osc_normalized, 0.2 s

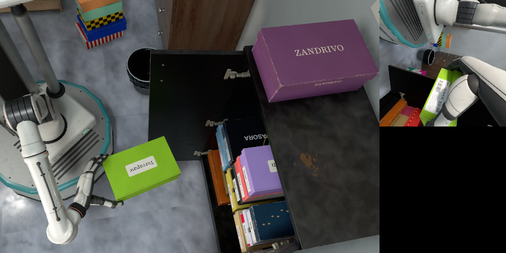R 505 -18 574, 38 78 -50, -90 43 0, 136, tips 22 -26 168, 30 159 170, 6 158 172, -17 164 162, -40 153 142. Base. Camera 848 -211 1983, -17 38 -91, 77 62 12

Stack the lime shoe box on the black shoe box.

[0.072, 0.208, 0.180, 0.013, -0.007, -0.059, -0.99, 0.000, 0.000, 0.000, 0.000, 0.000, 0.000, 0.000, 0.000, 0.000, 0.000, 0.000, 0.000, 0.000, 0.000, 0.000, 0.000, 0.000, 0.000]
